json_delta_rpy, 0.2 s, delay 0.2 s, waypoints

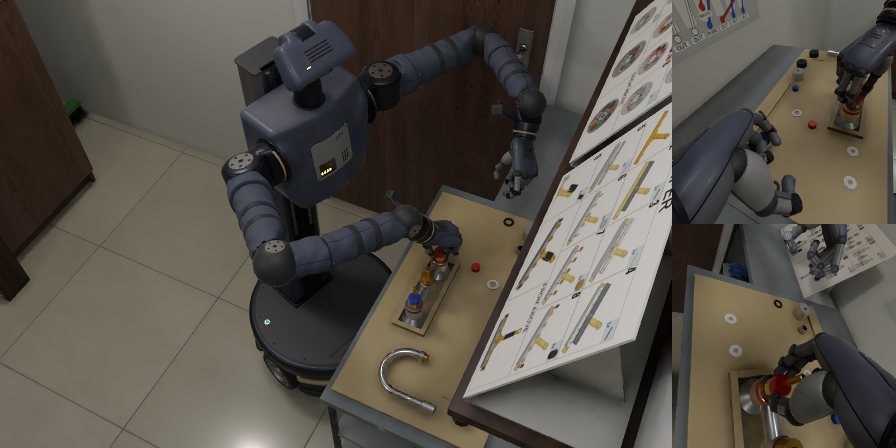R 459 29 95, 0 1 -100, 30 95 0, 21, tips 16 29 124, 24 65 125, 6 65 125, -10 40 64, -21 39 57. L 457 252 140, -23 -44 -87, -88 47 0, 25, tips 16 -19 106, 16 -75 108, 6 -43 74, -10 -40 66, -21 -39 59. Base. Camera 1143 -833 1556, -49 40 -77, 69 73 -7

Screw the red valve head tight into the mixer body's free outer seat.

{"right": {"position": {"x": 0.4, "y": 0.7, "z": 0.4}, "rotation": {"roll": -0.3, "pitch": 0.1, "yaw": -22.2}, "grip": 0.06, "thumb": {"thumb_x": 1.7, "thumb_y": 29.6, "thumb_z": -11.5}, "index": {"index_x": -1.9, "index_y": -14.6, "index_z": -4.7}, "middle": {"middle_x": -0.1, "middle_y": -14.2, "middle_z": -5.7}, "ring": {"ring_x": 0.0, "ring_y": 0.0, "ring_z": -4.2}, "little": {"little_x": 0.6, "little_y": 0.6, "little_z": -2.7}}, "left": {"position": {"x": -0.2, "y": -0.1, "z": 0.1}, "rotation": {"roll": 0.2, "pitch": -0.2, "yaw": 0.2}, "thumb": {"thumb_x": 0.2, "thumb_y": 0.2, "thumb_z": -0.1}, "index": {"index_x": -0.2, "index_y": -0.2, "index_z": -0.1}, "middle": {"middle_x": 0.0, "middle_y": -0.2, "middle_z": -1.5}, "ring": {"ring_x": -0.1, "ring_y": -0.1, "ring_z": -0.6}, "little": {"little_x": 0.3, "little_y": 0.0, "little_z": 0.0}}, "base": {"forward": 0.8, "left": 0.0, "turn_left": 0.0}}
